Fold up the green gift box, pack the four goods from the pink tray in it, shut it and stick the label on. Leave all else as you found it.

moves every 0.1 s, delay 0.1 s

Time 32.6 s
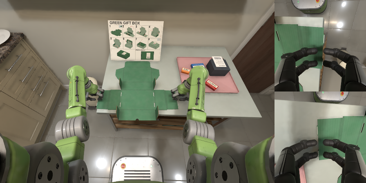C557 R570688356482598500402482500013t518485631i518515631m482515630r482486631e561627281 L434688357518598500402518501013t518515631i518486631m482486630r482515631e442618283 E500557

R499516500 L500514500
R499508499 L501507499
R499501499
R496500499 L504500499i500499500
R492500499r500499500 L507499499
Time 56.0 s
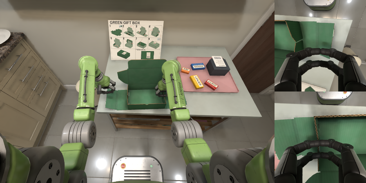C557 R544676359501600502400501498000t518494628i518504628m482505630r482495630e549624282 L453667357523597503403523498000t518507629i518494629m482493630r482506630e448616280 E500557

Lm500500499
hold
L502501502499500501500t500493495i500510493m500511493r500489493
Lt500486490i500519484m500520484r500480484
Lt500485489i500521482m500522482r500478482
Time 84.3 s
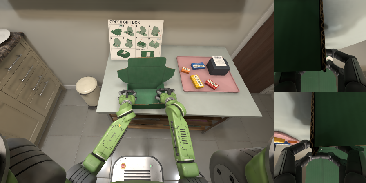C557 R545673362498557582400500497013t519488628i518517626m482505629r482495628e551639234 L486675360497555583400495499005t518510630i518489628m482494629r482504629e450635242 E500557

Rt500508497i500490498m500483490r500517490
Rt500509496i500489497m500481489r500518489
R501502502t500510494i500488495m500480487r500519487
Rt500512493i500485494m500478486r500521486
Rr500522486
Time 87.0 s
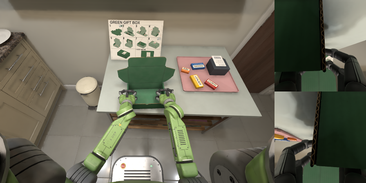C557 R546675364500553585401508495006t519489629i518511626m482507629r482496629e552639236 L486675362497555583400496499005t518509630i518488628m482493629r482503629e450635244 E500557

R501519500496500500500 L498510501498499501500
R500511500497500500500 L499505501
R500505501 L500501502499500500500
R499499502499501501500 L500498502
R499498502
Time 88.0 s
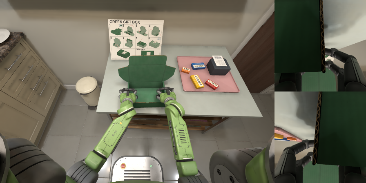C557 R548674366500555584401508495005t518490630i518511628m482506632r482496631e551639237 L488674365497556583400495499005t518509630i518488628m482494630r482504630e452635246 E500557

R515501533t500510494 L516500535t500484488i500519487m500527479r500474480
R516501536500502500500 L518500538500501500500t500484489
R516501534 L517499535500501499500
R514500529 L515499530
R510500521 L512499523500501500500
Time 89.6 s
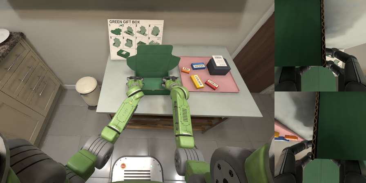C557 R558674387501556583400505498010t518486631i518513628m482509633r482495632e551639258 L498674387499557582400497501009t519512631i518486629m482492631r482506631e463633267 E500557

R501499499499501502500t500492500i500509501m500511498r500488499 L499490500495499499500t500508499i500491501m500489499r500511499
R501498499499501502500t501487500i500515502m500515498r500480499 L499481500492499499500t500515501i500486502m500485500r500517500
R500491500496501502500t501491500i500512502m500513499r500483499 L497475499489499498500t500511501m500486500r500515500
R500483500493501501500t500497500i500506502r500491500 L493474497487499498500t500505501i500494501m500492500
R499477500491500501500t500501500i500500501 L483478491488498497500t499500500i500500501
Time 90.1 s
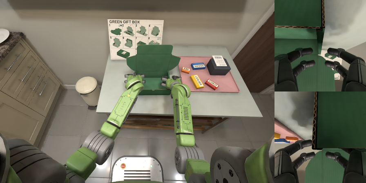C557 R558671387501561579400502499035t519475631i518526630m482523631r482476631e552638260 L497665386500568573400500499036t519525631i518473630m482477631r482523631e464628271 E500557

R499477499489500501500i500498500 L471485485488496496500i500503500
R497479494489501501500 L460491479488495494500t500499499e486498492
R495484488488501500500e500493512 L454492476488494493500e485499490
R493489480487500500500i500499500e499496507 L451493474488494493500
R491493474486500500500 L451493474488493494500
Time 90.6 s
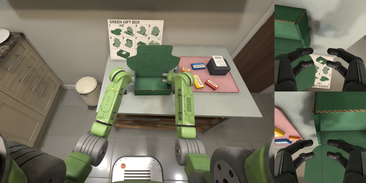C557 R556663382500576565400500500033t518476631i518525630m482524631r482476631e552634266 L478660376502582558401510490032t519524630i518475630m482476631r482524631e457626266 E500557

R490495470485500500500 L452492474488493494500
R490496468485500500500 L452493474488493494500
R490495468485499500500 L451493474487493494500
R490496468484500500500 L451493474487494493500
R489496469484500500500 L451493475488494493500
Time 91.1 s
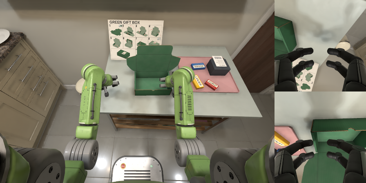C557 R551661366501590544400501500032t518476631i518524630m482524631r482476631e551631265 L453657362507591540404518476032t519524630i518475630m482476631r482524631e451622263 E500557

R489496468484500500500 L451494474488493494500
R490496468484500501500 L451493474487493494500
R489497468484500501500 L452493474487493494500
R489497468484500500500 L451493474487493494500
R490496468485500500500 L451494474487494494500
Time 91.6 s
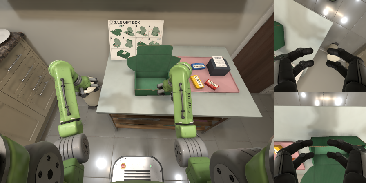C557 R546660349500598519400500500032t518476631i518524630m482524631r482476631e550625265 L428654349515597522411522461032t519524630i518475630m482476631r482524631e444614266 E500557

R490497468485500500500 L452493474488494494500
R490497470485500500500 L455493475489494494500
R494498481490500501500 L472495483492496496500
R498500492 L490498493
hold
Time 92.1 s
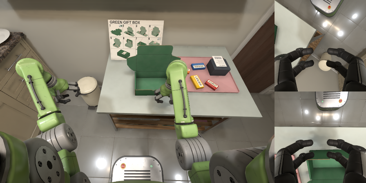C557 R542658337500600501400500500032t518476631i518524630m482524631r482476631e550618263 L411651340522597508416523451032t519524630i518476630m482476631r482524631e437606270 E500557

R501500499499499500500
hold
hold
hold
hold
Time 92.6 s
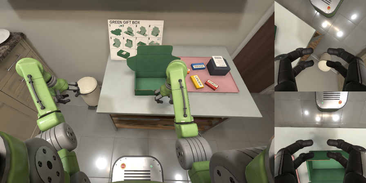C557 R542658337500600500400500499032t518476631i518524630m482524631r482476631e549618263 L411651339522597508416523451032t519524630i518476630m482476631r482524631e437606270 E500557

R501500498 L500499499
R501499496 L500498498
L500498497
hold
R501499499
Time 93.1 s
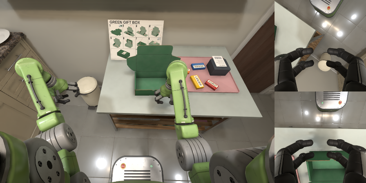C557 R542658336500600500400500499032t518476631i518524630m482524631r482476631e549618263 L411651339522597508416523451032t519524630i518476630m482476631r482524631e437606270 E500557

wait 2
Lt500504504i500497504m500496504r500504504
Lt500517513i500483513m500483513r500517513
Lt500535517i500465517m500464517r500535517
Lt500543511i500462512m500461512r500538512
Li500469503m500469503r500531503
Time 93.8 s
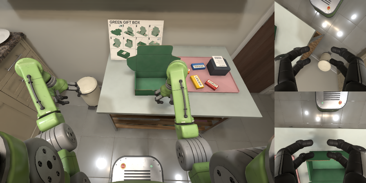C557 R542658336500600500400500499032t518476631i518524630m482524631r482476631e549618263 L411651339522597508416523451084t519550647i518450647m482450647r482550647e437606270 E500557

Lt500516499i500483499m500483499r500517499
hold
Lm500498499r500503499
hold
Rt500496504i500504505m500504504r500496504
Rt500486511i500517513m500517513r500483513
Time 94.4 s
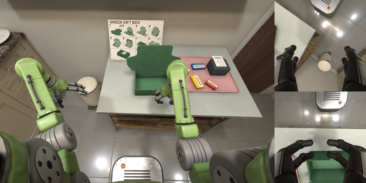C557 R542658336500600500400500499034t518475632i518525631m482525632r482475632e549618263 L411651339522597508416523451126t519574647i518426647m482427647r482574647e437606270 E500557

Rt500470516i500535516m500535516r500465516
Rt500460512i500538511m500538511r500462511
Rt500467504i500532503m500531503r500469503
Rt500480499m500517499r500482499
hold
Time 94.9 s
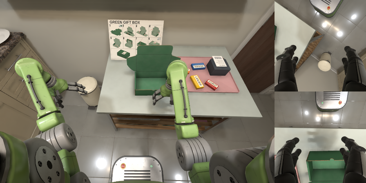C557 R542658336500600500400500499126t519429647i518572647m482572647r482429647e549618263 L411651339522597508416523451126t519574647i518426647m482426646r482574646e437606270 E500557

Ri500502500
hold
B503496500
B510489500
B519479500
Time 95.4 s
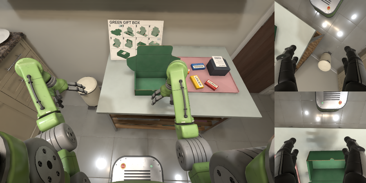C557 R543658337501600500400501499126t519426646i518574647m482574646r482426646e551618264 L412651340522597508416523451126t519574647i518426647m482426646r482574646e438606271 E500557

B527470500
B534462500
B540456500
B543452499
B544451499
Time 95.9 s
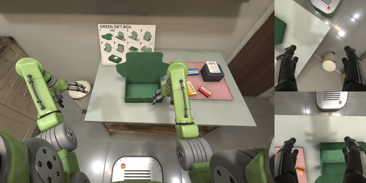C557 R543658336500600500400500499126t519426646i518574647m482574646r482426646e549618263 L411651339522597508416523451126t519574647i518426647m482426646r482574646e437606270 E500557

B544451500
B542454500
B538459500
B533464499
B525472500
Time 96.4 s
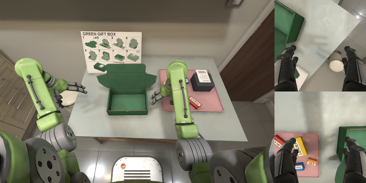C558 R542658336500600500400500499126t519426646i518574647m482574646r482426646e548618261 L411651338521597508416522451126t519574647i518426647m482426646r482574646e436606268 E500557

B517480500
B509490500
hold
hold
hold
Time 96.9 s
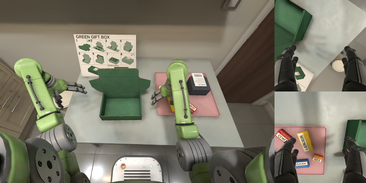C557 R542658336500600500400500499126t519426646i518574647m482574646r482426646e549618262 L411651339522597508416523451126t519574647i518426647m482426646r482574646e437606269 E500557

hold
hold
hold
hold
L500499498
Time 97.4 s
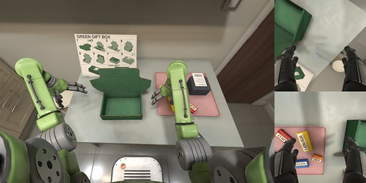C557 R542658336500600500400500499126t519426646i518574647m482574646r482426646e549618262 L411651339522597508416523451126t519574647i518426647m482426646r482574646e436606269 E500557

hold
hold
R513504508500497500500t500505500i500496500m500496500r500504500e502496505 Lt500496500i500504500m500504500r500496500
R526508516500493500500t500510500i500491500m500490500r500510500 Lt500495500i500505500m500505500r500495500
R533510520500491500500t500512500i500488500m500488500r500512500 Lm500505500r500495500
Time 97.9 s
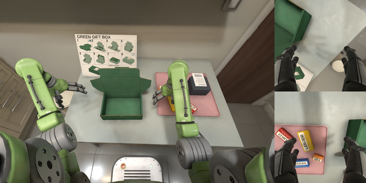C557 R547661340500600500400500495122t519431647i518569647m482569647r482431647e550618265 L411652339522597508416523451125t519571647i518430647m482430647r482570647e437607270 E500557

R533511519500491500500t500510500i500489500m500489500r500511500 Lt500497499i500504499m500505500r500495500
R533510519501492500500t500507500i500496500m500496500r500504500 Lt500497500i500504500m500505500r500495500
R530509518501492500500t500504500i500496500m500496500r500505500 Lt500497500i500504500m500505500r500495500
R519505511t500497501i500494501m500493501r500507501 Lt500497500i500505500m500504500r500495500
R508501503t500509502i500475500m500475500r500525500 Lt500497500m500504500r500495500
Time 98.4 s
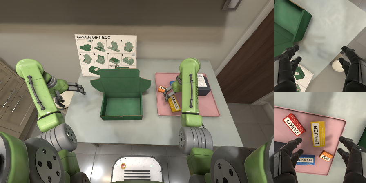C557 R562666349499600499402499481100t519441647i518558647m482557647r482443647e554620274 L411652339522597508416523451113t519566647i518436647m482438647r482562647e437607269 E500557

Rt500501500i500499500m500500499r500500499 Lt500497500i500504500m500504500r500495500
R500499499t500509500i500491500m500492500r500508500 Lt500497500i500504500m500504500r500495500
Rt500497498i500512499m500512499r500488499 Lt500496500i500504500m500504500r500495500
Lt500496500i500504500m500505500r500495500
Lt500496500i500504500m500505500r500495500
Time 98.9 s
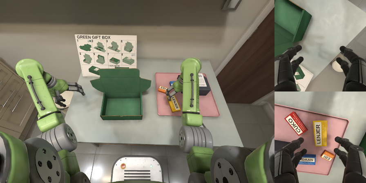C557 R562666349500600500402500481093t519445647i518553647m482553647r482447647e554621274 L411652339522597508416523451101t519560647i518442647m482444647r482555647e437607270 E500557

Lt500496500i500504500m500505500r500495500
Lt500496500i500505500m500505500r500495500
Lt500496500i500505500m500505500r500495500
Lt500496500i500505500m500505500r500495500
Lt500496500i500505500m500505500r500495500
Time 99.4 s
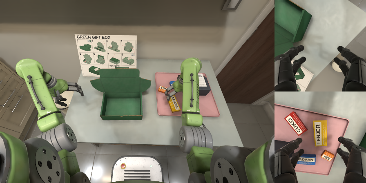C557 R562666349500600500402500481097t519443646i518557647m482556646r482443646e554621274 L411652339522597508416523451088t519554647i518449647m482451647r482548647e437607269 E500557

Lt500496500i500505500m500505500r500495500
Lt500496500i500505500m500505500r500495500
Lt500496500i500505500m500505500r500495500
Lt500496500i500505500m500505500r500495500
Lt500496500i500505500m500505500r500495500
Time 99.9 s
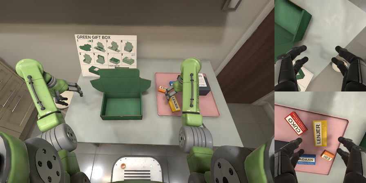C557 R562666349500600500402500481097t519443646i518557647m482556646r482443646e554621274 L411652339522597508416523451075t519547647i518456647m482458647r482541647e437607269 E500557

Lt500496500i500505500m500505500r500495500
Lt500496500i500505500m500505500r500495500
Lt500496500i500505500m500505500r500495500
Lt500496500i500505500m500505500r500495500
Lt500495500i500505500m500505500r500495500
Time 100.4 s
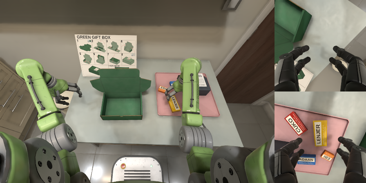C557 R562666349500600500402500481097t519443646i518557647m482556646r482443646e554621274 L411652339522597508416523451062t519541647i518463647m482465647r482534647e437607269 E500557

Lt500495500i500505500m500505500r500495500
Lt500495500i500505500m500505500r500495500
Lt500495500i500505500m500505500r500495500
Lt500494500i500505500m500505500r500495500
Lt500494500i500505500m500505500r500495500
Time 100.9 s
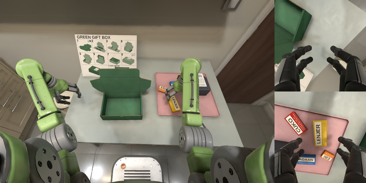C557 R562666349500600500402500481097t519443646i518557647m482556646r482443646e554621274 L411652339522597508416523451047t519533647i518470647m482472647r482526647e437607269 E500557

Lt500494500i500505500m500505500r500495500
Lt500494500i500505500m500505500r500495500
Lt500494500i500505500m500505500r500495500
Lt500494500i500505500m500505500r500495500
Lt500494500i500505500m500505500r500495500
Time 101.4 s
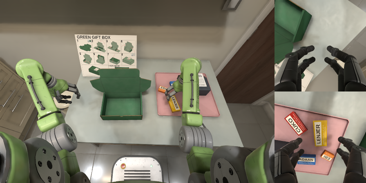C557 R562666349500600500402500481097t519443646i518557647m482556646r482443646e554621274 L411652339522597508416523451030t519524647i518478647m482480647r482519647e437607269 E500557

Lt500494500i500505500m500505500r500495500
Lt500494500i500505500m500505500r500495500
Lt500494500i500505500m500505500r500495500
Lt500494500i500505500m500505500r500495500
Lt500494500i500505500m500505500r500495500
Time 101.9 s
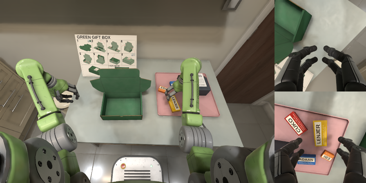C557 R562666349500600500402500481097t519443646i518557647m482556646r482443646e554621274 L411652339522597508416523451013t519514647i518485647m482487647r482512647e437607269 E500557

Lt500494500i500505500m500505500r500495500
Lt500494500i500506500m500506500r500495500
R500501499t500504500i500499500m500498500r500502500 Lt500494500i500506500m500506500r500495500
R500514498500499500500t500510500i500493500m500492500r500508500 Li500506500
R500531498t500513500i500489500m500487500r500513500 Lt500496498i500504498m500505498r500495498
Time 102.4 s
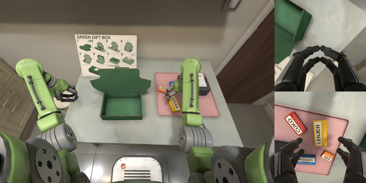C557 R562668349500600500402500481091t519448646i518555647m482554646r482446646e554622274 L411652339522597508416523451000t519506647i518492647m482493648r482507648e437607269 E500557

R501539498i500489500m500487500r500513500 Lt500489495i500515493m500516493r500484493
R501537498i500489500m500488500r500513500 Lt500491496i500513494m500514494r500486494
R500530498t500502500i500488500m500488500r500512500 Lt500496498i500506498m500507497r500493497
R500521499t500503500i500488500m500488500r500512500 Li500505498m500505497r500495497
R500511499501499500500t500506500i500488500m500495500r500505500 Lt500497498i500504498
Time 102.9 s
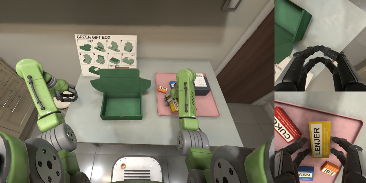C557 R562684348500600499402500480066t519457646i518539647m482537646r482463646e554627272 L411652339522597508416523451000t519505647i518493647m482494647r482506647e437607269 E500557

Rt500510500i500495500m500501500r500501500 Li500505497m500506497r500494497
R501501498i500499500m500499500
R501501499t500501500i500493499m500493499r500507499 Li500505498
Rt500505499i500484496m500484497r500517497
Rt500511497i500475493m500476494r500524494
